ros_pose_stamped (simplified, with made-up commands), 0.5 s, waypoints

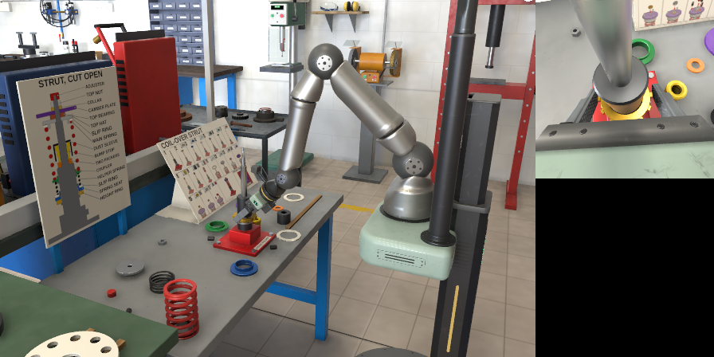R 549 95 826, 71 -4 -70, -5 -100 0, 81. Base. Camera -172 1387 1483, 41 -84 -34, -90 -44 -1
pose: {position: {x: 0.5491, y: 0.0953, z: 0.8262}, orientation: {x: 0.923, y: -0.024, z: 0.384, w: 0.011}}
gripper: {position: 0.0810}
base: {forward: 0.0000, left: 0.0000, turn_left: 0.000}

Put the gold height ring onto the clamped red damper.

pose: {position: {x: 0.5504, y: 0.0961, z: 0.8261}, orientation: {x: 0.862, y: -0.330, z: 0.360, w: 0.134}}
gripper: {position: 0.0714}
base: {forward: 0.0000, left: 0.0001, turn_left: 0.000}
